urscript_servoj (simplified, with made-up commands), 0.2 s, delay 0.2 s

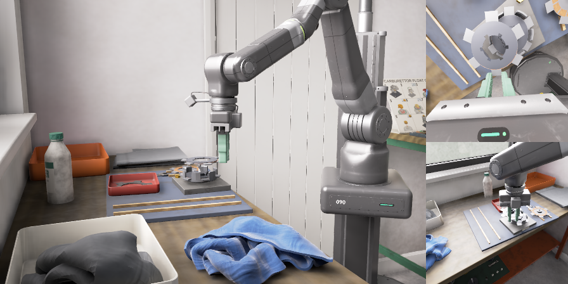R joints 38 36 80 0 64 -132, 425 -371 99, 0 0 -100, -100 -6 0, 18. Torso joints 310. Camera 1455 -118 312, -95 -26 -16, -26 97 -1
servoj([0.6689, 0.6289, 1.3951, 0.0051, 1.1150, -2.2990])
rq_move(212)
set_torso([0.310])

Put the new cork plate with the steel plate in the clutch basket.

servoj([0.7257, 0.6274, 1.4331, 0.0002, 1.0781, -2.3541])
rq_move(254)
